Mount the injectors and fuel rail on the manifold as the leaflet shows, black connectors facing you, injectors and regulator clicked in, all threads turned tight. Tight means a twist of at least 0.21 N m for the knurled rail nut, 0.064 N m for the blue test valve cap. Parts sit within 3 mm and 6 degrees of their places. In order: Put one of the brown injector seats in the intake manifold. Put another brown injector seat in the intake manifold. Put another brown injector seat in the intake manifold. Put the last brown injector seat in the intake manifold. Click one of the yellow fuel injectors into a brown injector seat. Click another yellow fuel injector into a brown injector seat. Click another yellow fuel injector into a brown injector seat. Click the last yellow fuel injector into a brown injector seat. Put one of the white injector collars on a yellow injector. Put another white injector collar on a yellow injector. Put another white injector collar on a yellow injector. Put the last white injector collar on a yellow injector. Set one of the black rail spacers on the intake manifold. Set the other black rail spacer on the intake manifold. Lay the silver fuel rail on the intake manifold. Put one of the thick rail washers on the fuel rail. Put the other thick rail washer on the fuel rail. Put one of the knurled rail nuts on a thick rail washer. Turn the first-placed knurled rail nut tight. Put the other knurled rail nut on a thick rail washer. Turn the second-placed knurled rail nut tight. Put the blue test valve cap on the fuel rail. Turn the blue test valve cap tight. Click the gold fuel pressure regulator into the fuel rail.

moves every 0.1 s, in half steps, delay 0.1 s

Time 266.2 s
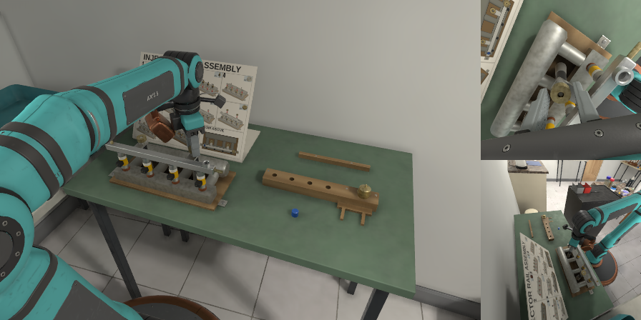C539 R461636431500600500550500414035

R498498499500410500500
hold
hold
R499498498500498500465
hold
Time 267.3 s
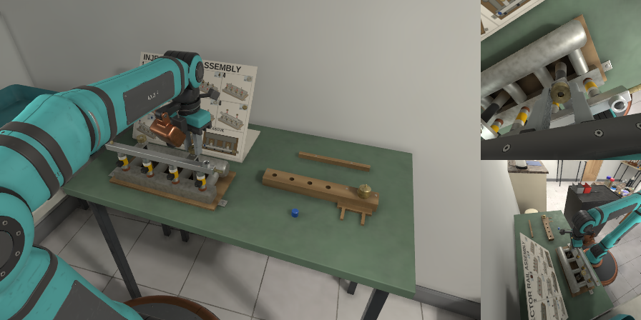C539 R461636431500600500577500436027

R499498499500632500500
R498498499498636499500
R498498499498636499500
R498498498500636500500
R500498498500636500500
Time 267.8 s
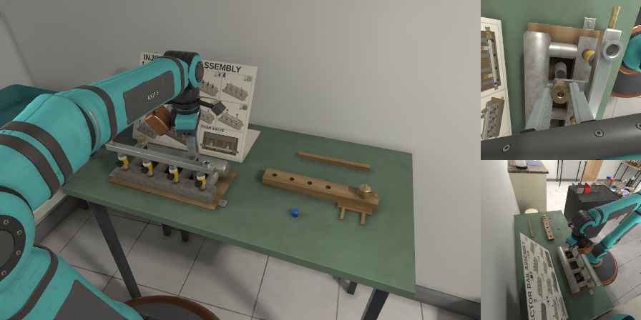C539 R461636431500600500487500401027

R500498498500636500500
R499498498500636500500
R499498498499636498500
R500498497498636499500
R499498497500636500500
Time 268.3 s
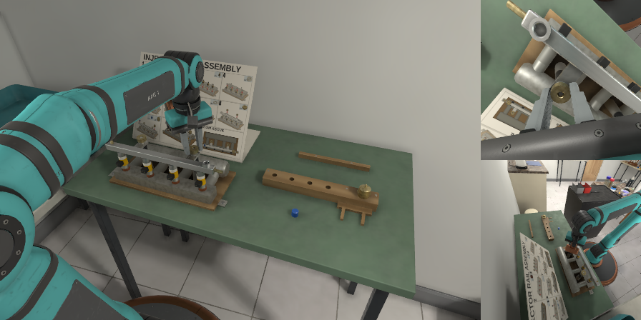C539 R461636431500600500408500461027

R499498498500636500500
R498498498500636498500
R498498498500636498500
R499498496499636498500
R498496497499636498500
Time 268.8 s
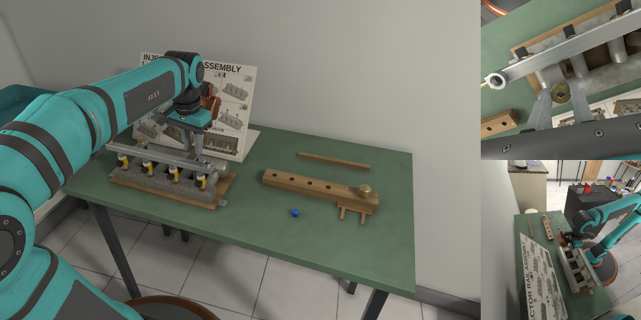C539 R462636431500600500420500560026

R497496497499636499500
R497496498498636499500
R497496497500636500500
R498496498500636500500
R498496498500636500500
